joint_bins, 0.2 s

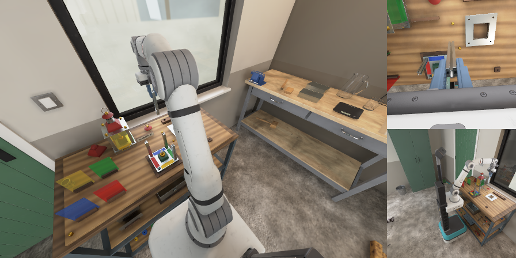R joints 6 25 72 0 82 -9, 636 -60 354, 1 -1 -100, 6 -100 1, 15. Torso joints 532. Base. Camera -8 105 707, 60 -39 -70, -55 -83 0

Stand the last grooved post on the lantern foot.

120 101 167 128 116 136 1 128 128 128 128
